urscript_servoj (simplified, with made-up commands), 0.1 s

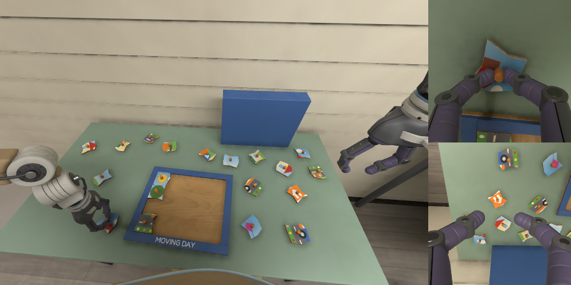R joints 144 40 -125 124 -71 33 77, 320 -289 326, 0 0 -100, 0 100 0, 33, tips 0 -25 146, 0 25 146. L joints 82 66 -120 117 -56 -20 -37, 254 393 27, 0 0 -100, 99 12 0, 8, tips 0 12 146, 0 -12 147. Torso joints 506. Base. Head 5 48. Camera 98 7 633, 66 5 -75, 8 -100 0
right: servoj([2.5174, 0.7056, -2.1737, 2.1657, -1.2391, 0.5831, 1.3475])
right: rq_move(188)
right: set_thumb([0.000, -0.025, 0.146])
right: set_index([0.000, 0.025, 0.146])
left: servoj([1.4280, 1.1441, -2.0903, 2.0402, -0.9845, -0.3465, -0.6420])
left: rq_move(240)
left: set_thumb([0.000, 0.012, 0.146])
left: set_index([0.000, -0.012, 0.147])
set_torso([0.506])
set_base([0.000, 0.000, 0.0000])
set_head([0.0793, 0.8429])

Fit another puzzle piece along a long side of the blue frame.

right: rq_move(186)
right: set_index([0.000, 0.025, 0.147])
left: servoj([1.4289, 1.1452, -2.0900, 2.0410, -0.9855, -0.3460, -0.6422])
left: rq_move(255)
left: set_thumb([0.000, 0.006, 0.144])
left: set_index([0.000, -0.004, 0.144])
